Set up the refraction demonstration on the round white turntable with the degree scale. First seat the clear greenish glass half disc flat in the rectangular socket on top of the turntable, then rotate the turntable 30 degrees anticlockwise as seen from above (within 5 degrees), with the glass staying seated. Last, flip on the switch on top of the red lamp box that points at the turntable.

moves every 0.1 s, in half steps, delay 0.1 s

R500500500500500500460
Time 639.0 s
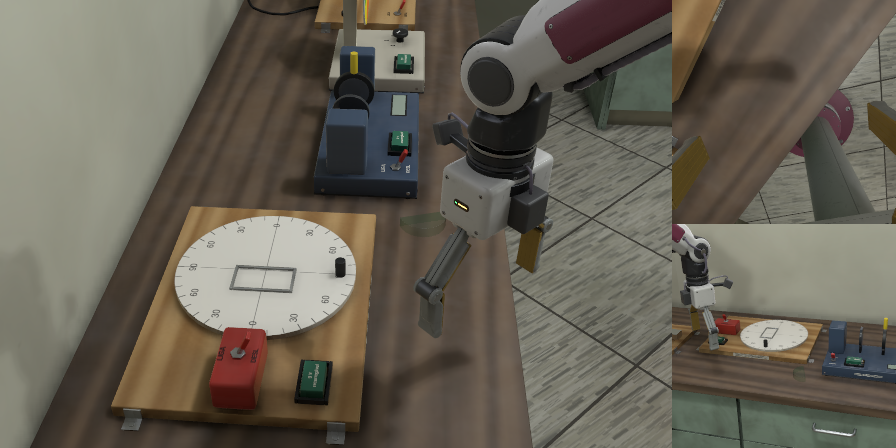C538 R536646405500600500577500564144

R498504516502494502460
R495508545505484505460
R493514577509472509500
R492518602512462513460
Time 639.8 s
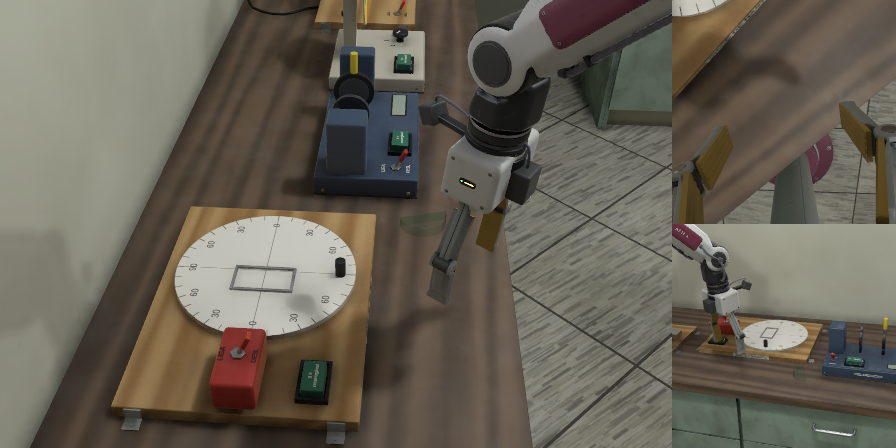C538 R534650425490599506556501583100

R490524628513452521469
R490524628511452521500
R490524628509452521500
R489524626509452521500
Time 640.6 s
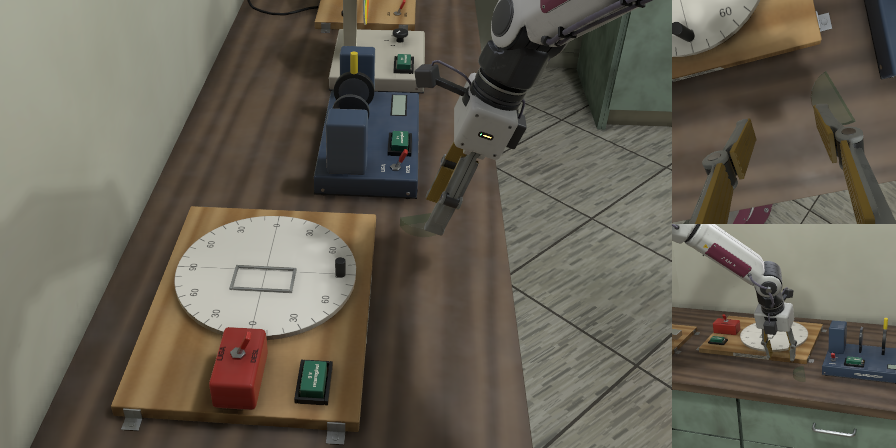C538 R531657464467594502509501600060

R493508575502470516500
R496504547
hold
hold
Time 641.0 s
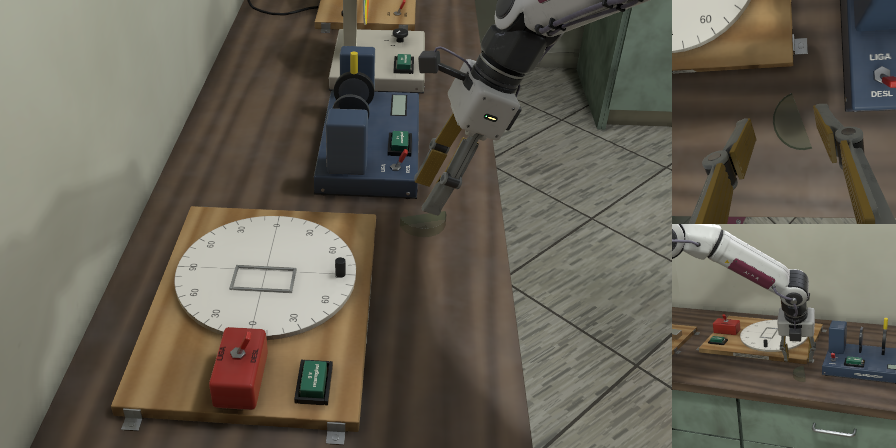C538 R530658475460592496493501600060

hold
hold
R500504498500498500500
R501526496500488500500
R501552494500478500500
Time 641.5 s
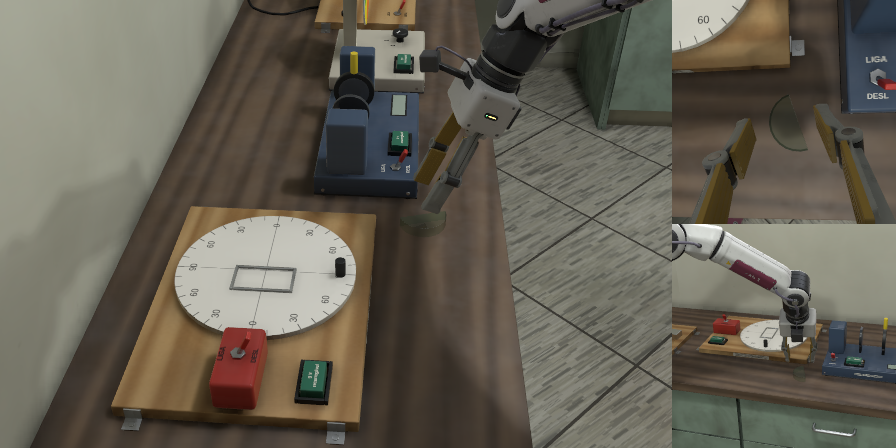C538 R530659476459591496492500600060

R501570494500474500500
R501570496500478500500
R502550498
hold
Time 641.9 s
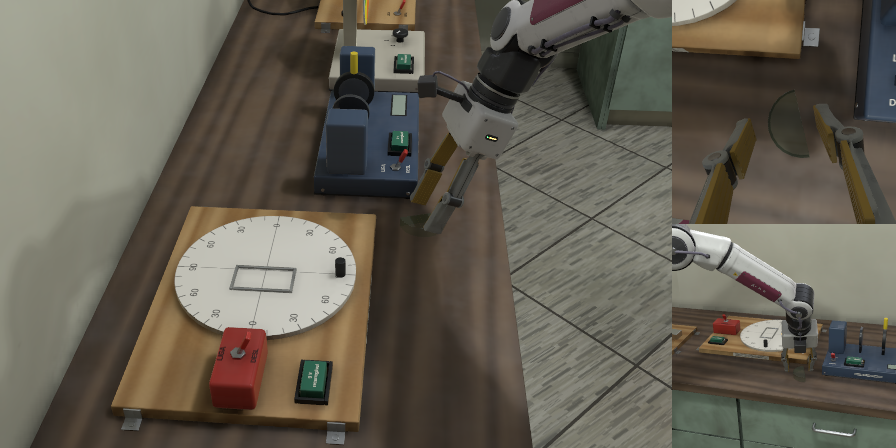C538 R530668475460591491480501598060

hold
hold
hold
hold
R500500500500500500466
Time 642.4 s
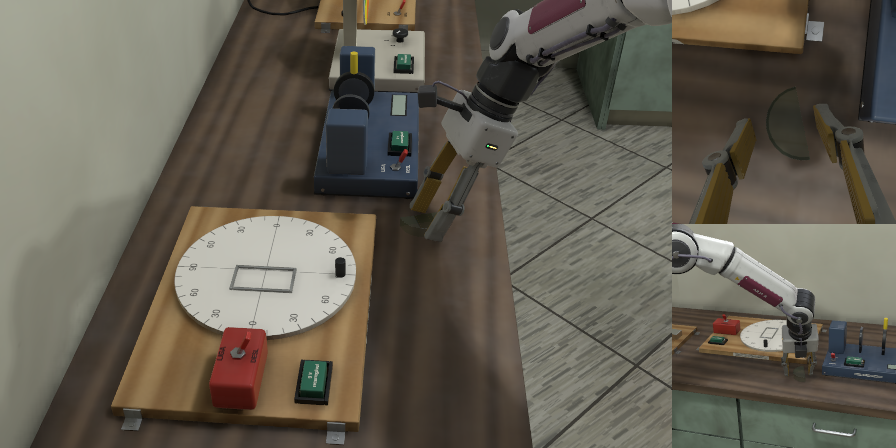C538 R530670475460591491478500598060

hold
hold
hold
hold
hold
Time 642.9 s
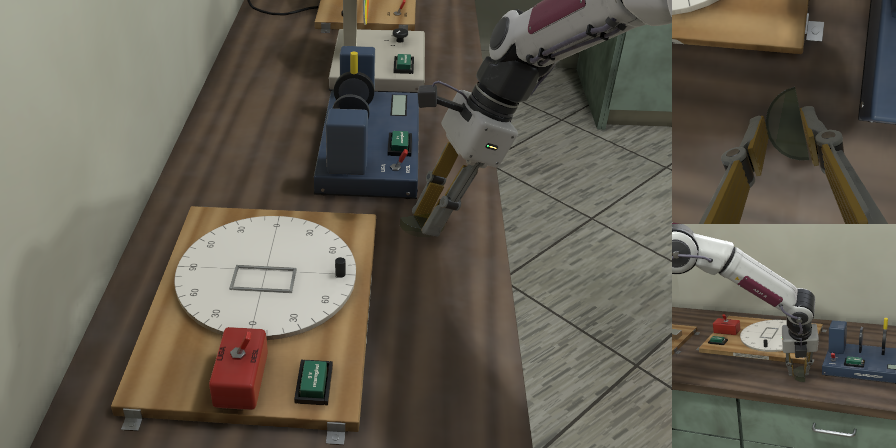C538 R531670475460591491478500598034

R498486500500504500500
R498460500500508500500
R485434492502516500500
R465416478500524500500
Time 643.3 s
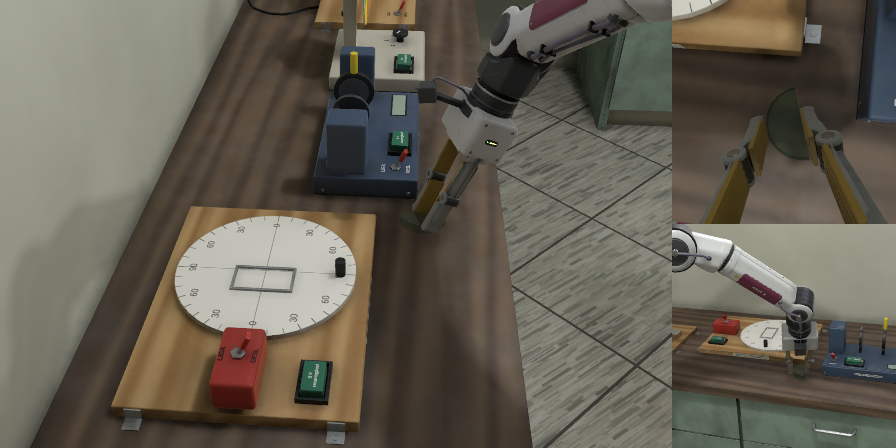C538 R530668475460591492481500598034

R437422459500532500500
R411444444500536500500
R391468433500534500500
R380486426500530500500
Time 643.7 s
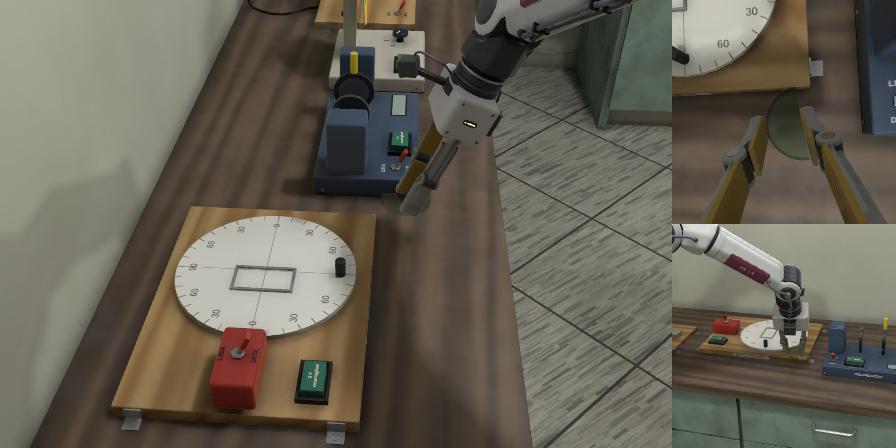C538 R521657469460591499497500600034

R376494423500522500500
R375498421
R375498419
R375498419
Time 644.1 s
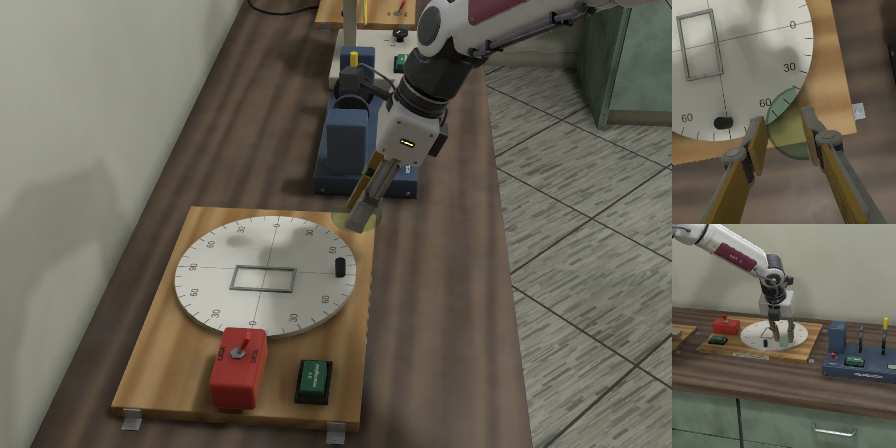C538 R502656458460592504508500600034

R378500422
R382504426
R397512434
R417520446
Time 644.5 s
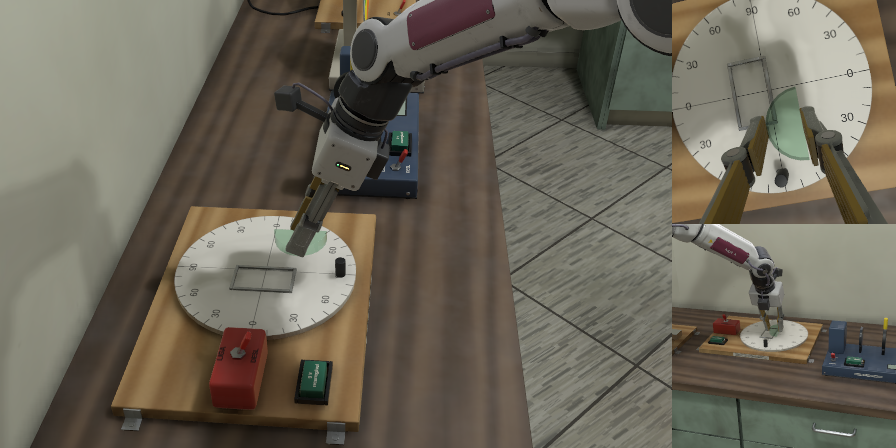C538 R485656447460592504509500600034

R441522463
hold
hold
hold
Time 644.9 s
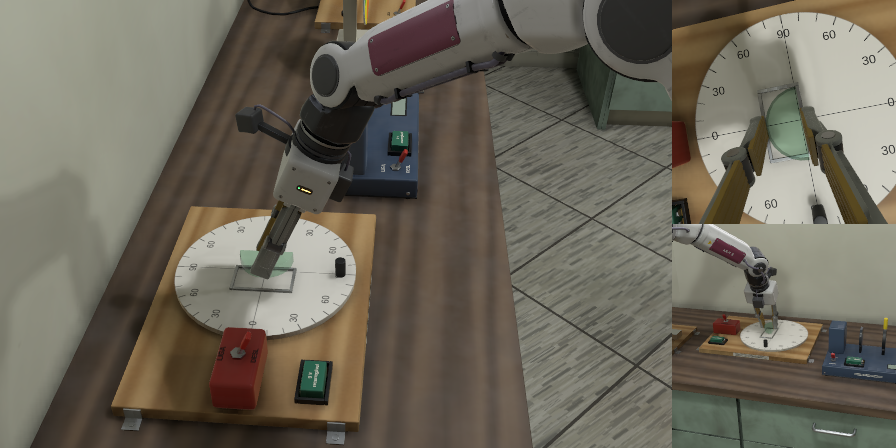C538 R474659440460592504509500600034

R498500498
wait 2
R500508500
R500516500
R500522498
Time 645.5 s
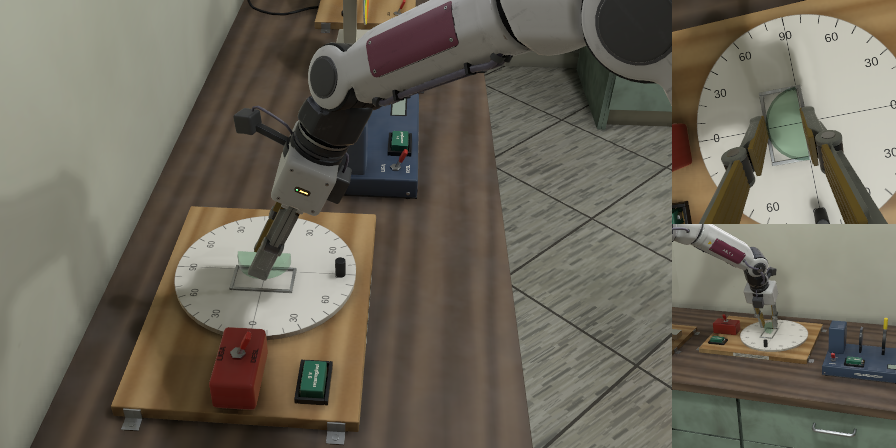C538 R474659440460591504509500600034

R500522498
R500518500
R500514500
hold
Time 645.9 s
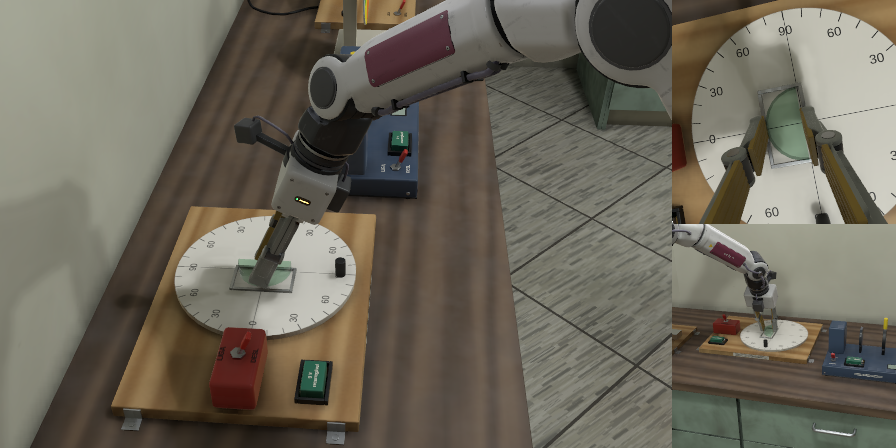C538 R474663440460592503509500600034

R500504500
R500504500500502500500
hold
hold
R500504500500500500500
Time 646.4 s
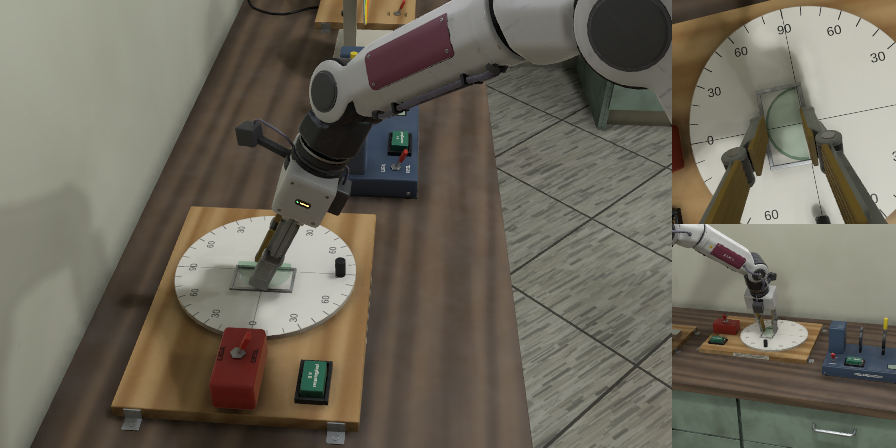C538 R474663440459591504509500600034

hold
hold
hold
R500500500
hold
hold
hold
R500500500500500500514
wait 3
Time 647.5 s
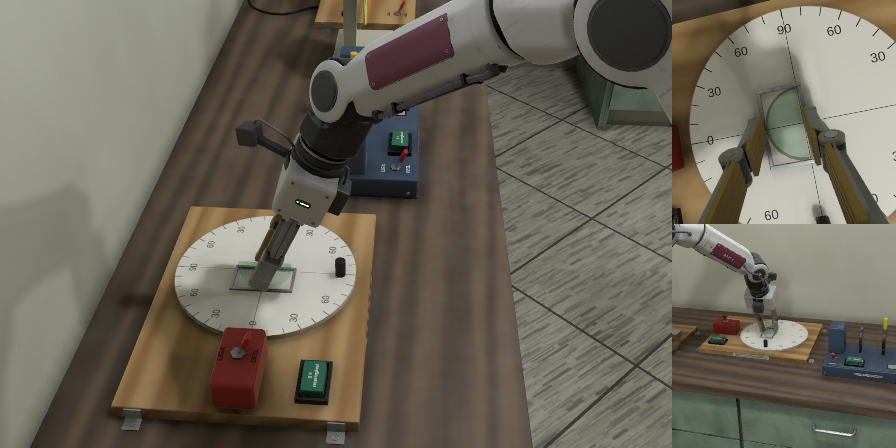C538 R474663440459591503509500600038

R500498500
R502482500
R506460501500502500500
R531448502500510500500
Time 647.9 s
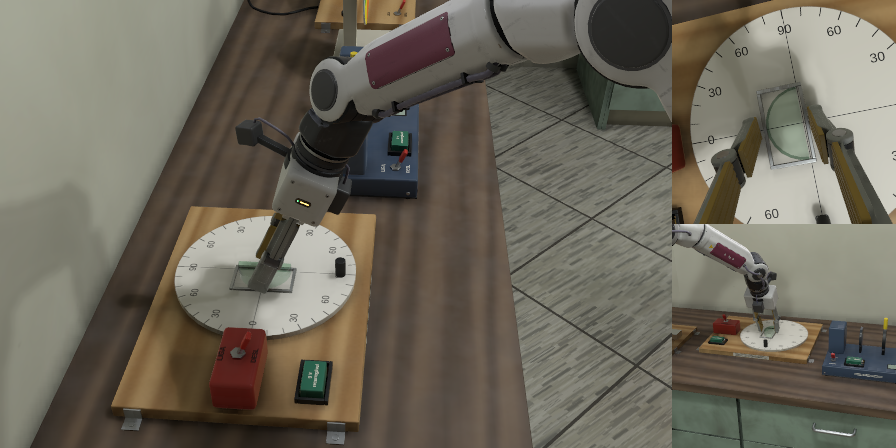C538 R474662440459591503509500600048

R561446507500520500500
R596462508500530500500
R616478510500536500500
R616506508500534498500
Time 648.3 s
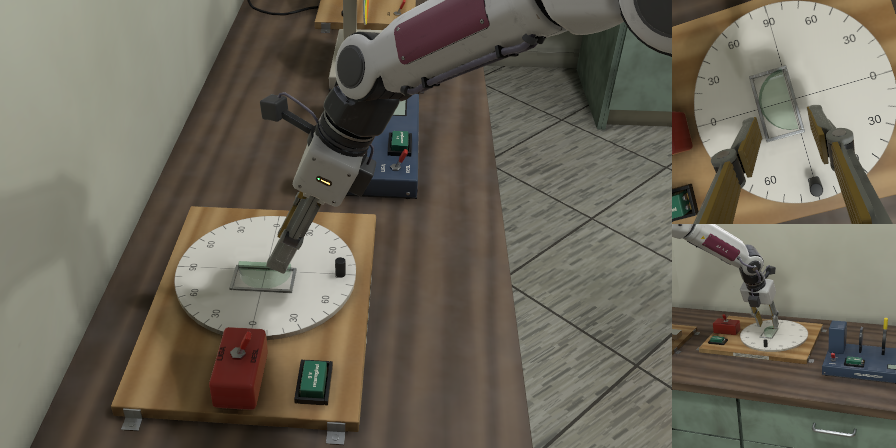C538 R483655441460591508519500598048

R600530508500528498500
R569548506500518498500
R541554503
R520544502
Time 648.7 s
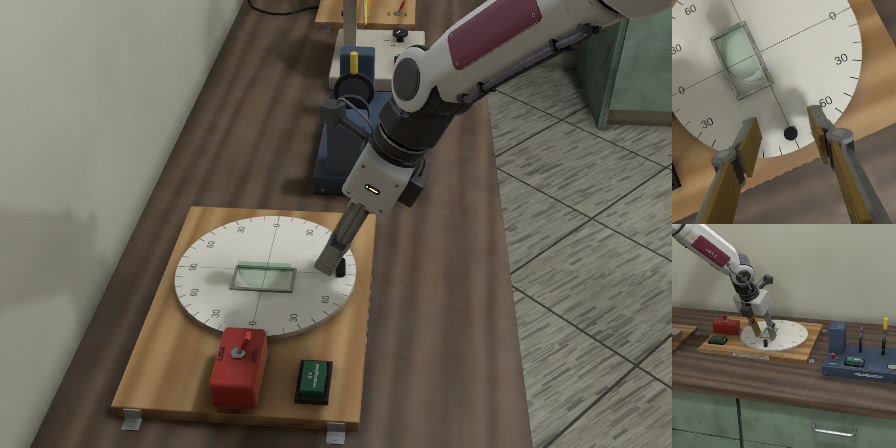C538 R497659442461591513533500594048

R508528501
hold
hold
hold
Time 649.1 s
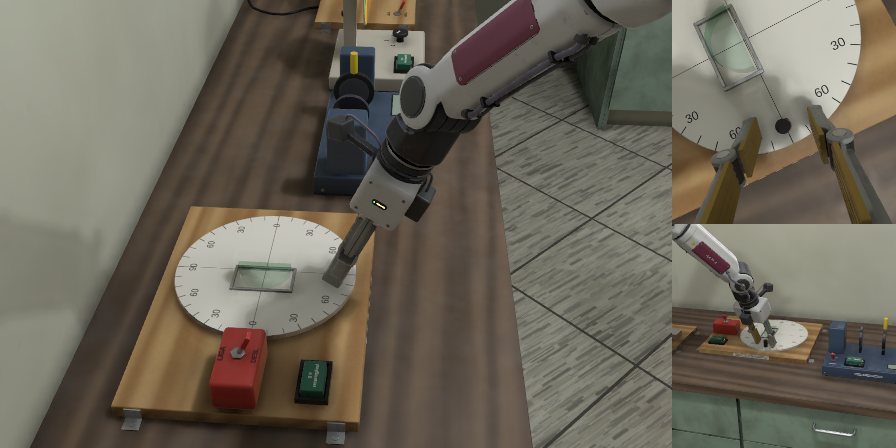C538 R499663442462591514534500594048

hold
R500500498500500500460
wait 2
R500500500
hold
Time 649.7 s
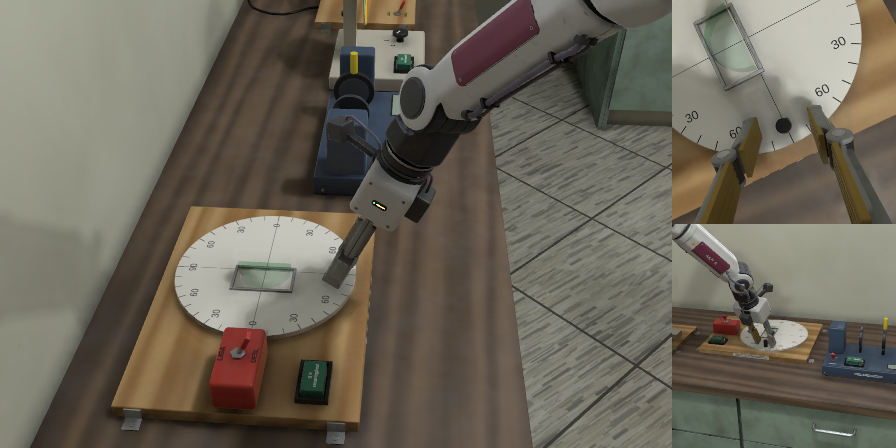C538 R499663442462591514534500594043

hold
hold
R499500508500492500500
R500500516500484500500
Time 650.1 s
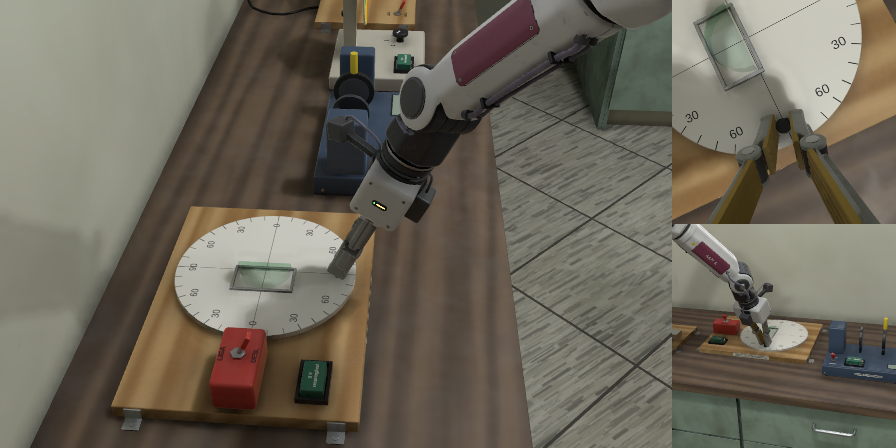C538 R499663442462591514534500594013

R499500526500472500504
R498500532500466500500
R497500539500460500500
R495500539502460500500
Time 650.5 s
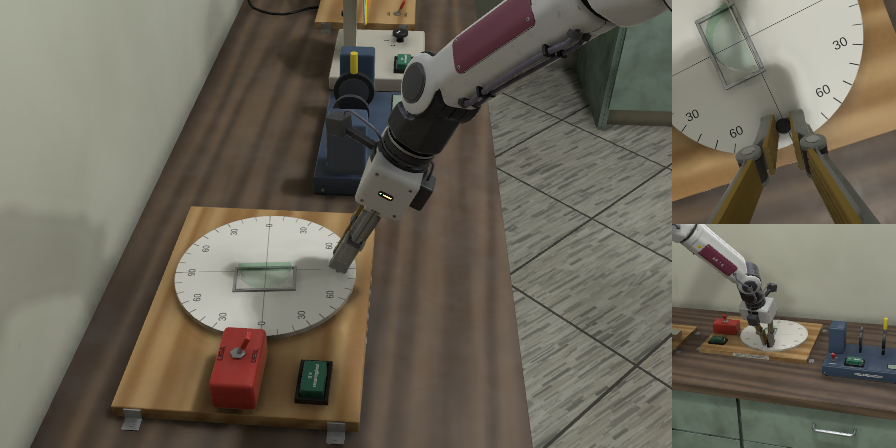C538 R499663445460592507520501598014

R493500541502458502500
R491500539502458502500
R489500538500460502500
R488500534500464500500
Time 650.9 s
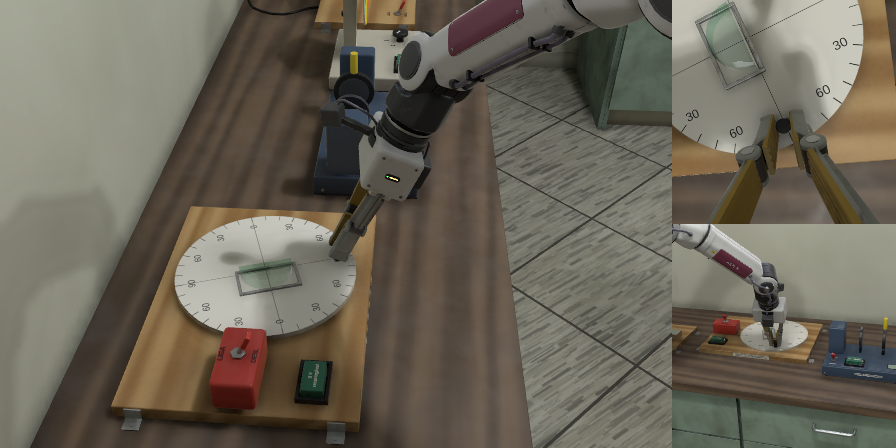C538 R498663451459591498496500600014

R491500525500474500500
R494500515
hold
hold
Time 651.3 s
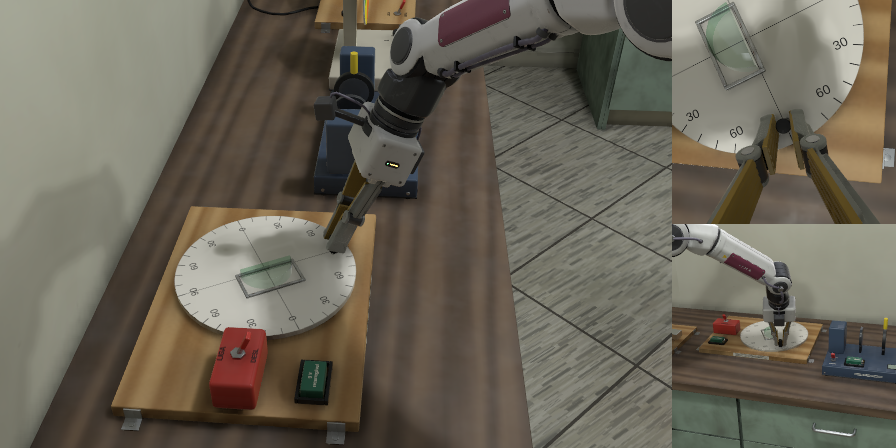C538 R497663455460591492483501598014

hold
hold
R498500500502502500516
hold
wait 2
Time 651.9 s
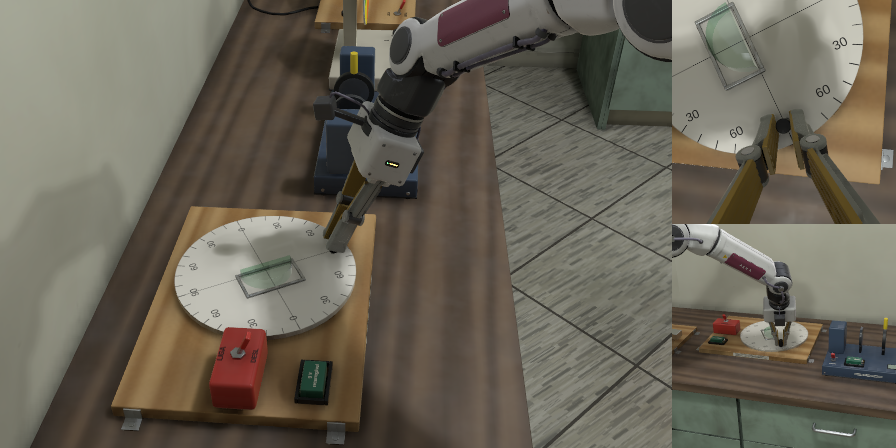C538 R497663455460592492482501598014

hold
hold
R500492500
R500468498
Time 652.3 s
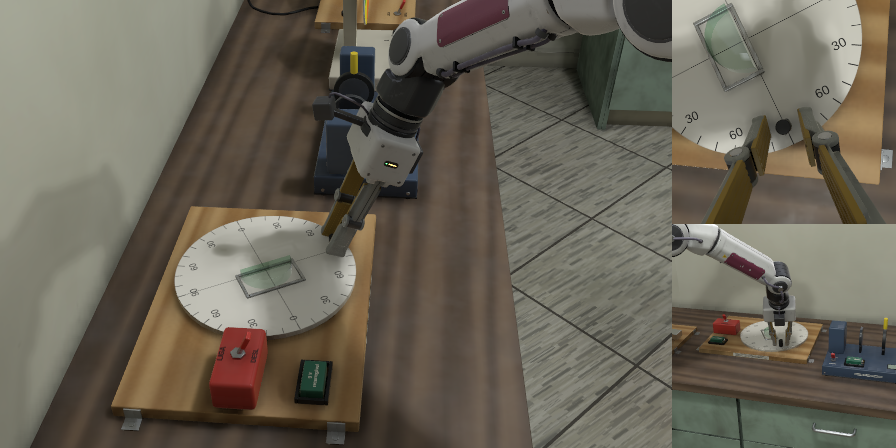C538 R497663455460592493483500598030

R498446484500502500500
R490432455500506502500
R482438422500512500500
R475452392500516500500
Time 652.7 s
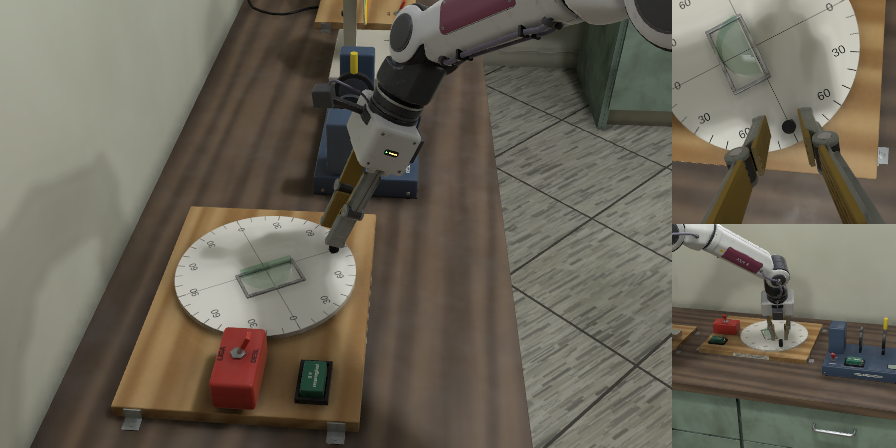C538 R496657453460591493484500599030

R471468375500520500500
R469480365500520500500
R469486361498520500500
R469488359498520500500
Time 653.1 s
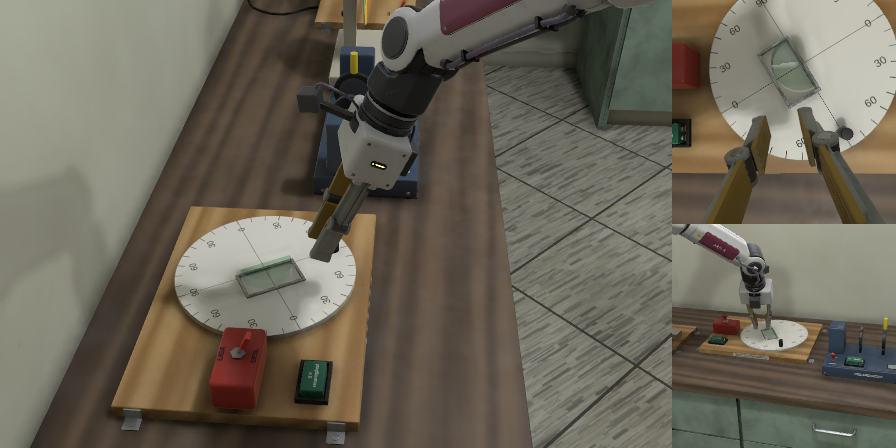C538 R492651436459591498493499600030

R469492361498520500500
R471494363500520500500
R472498372500518500500
R476500388
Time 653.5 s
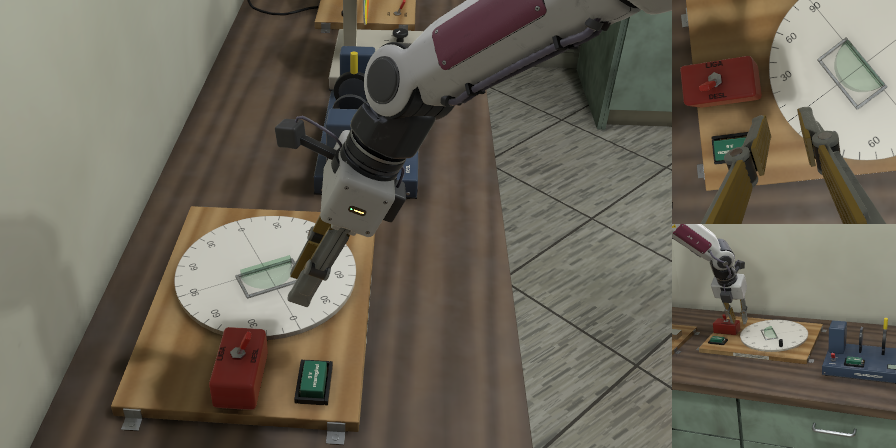C538 R488650417459591501503500600030

R481502412
R489502445
hold
hold
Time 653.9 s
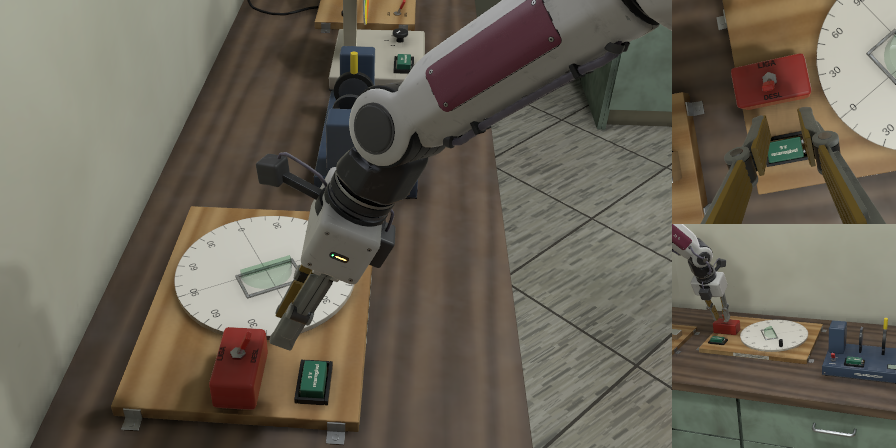C538 R484650400459591504509499600030

R498500496
hold
hold
R494510501500500500470
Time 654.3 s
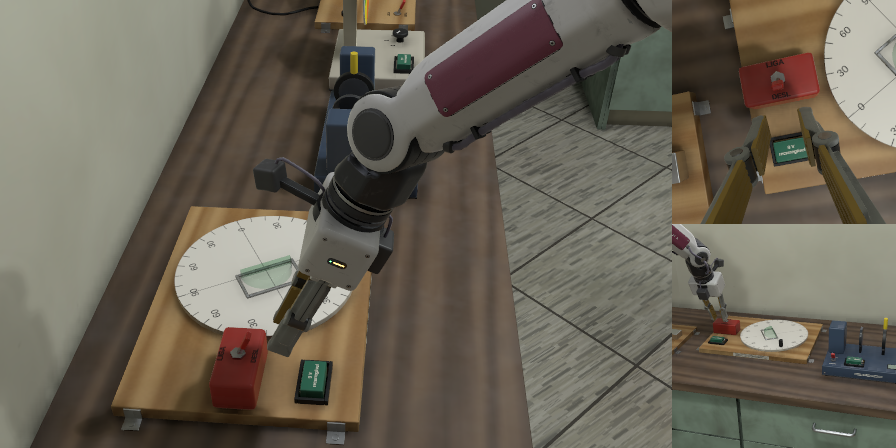C538 R483650398459591504509500600030

R488520501
R482526502
R478524503
R474518503
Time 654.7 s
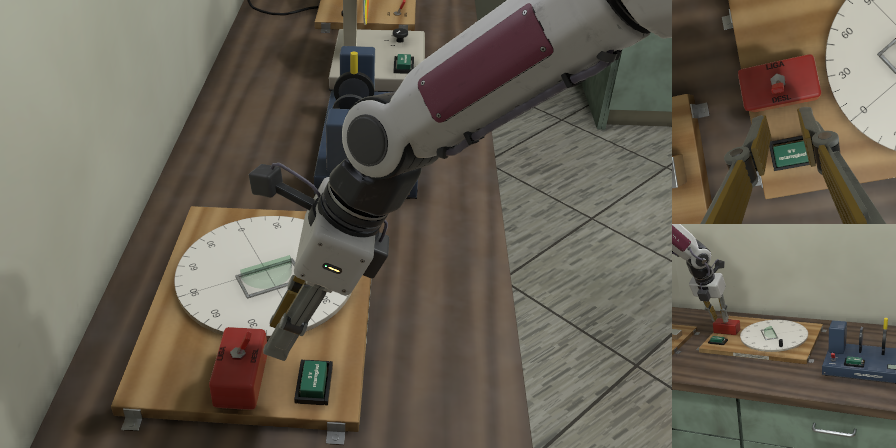C538 R482651398459591504509500600030

R470512502
R466508502
R466504502
R466502504
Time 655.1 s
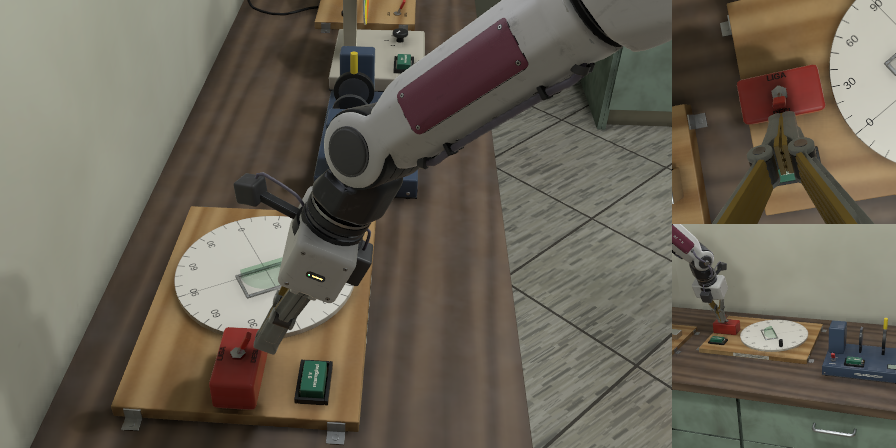C538 R478654399460591504509500600000

R470502504
R478500503
R486500502
hold
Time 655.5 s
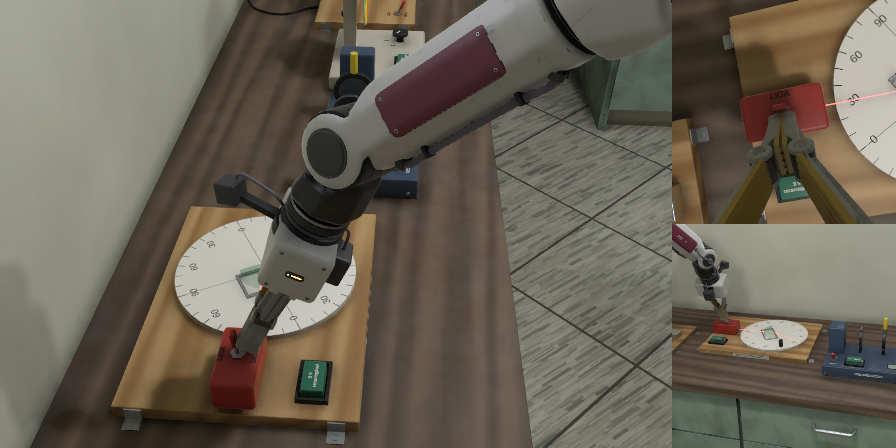C538 R474655399460591504509500600000

hold
hold
R524480497500500500540
R548456496500500500540
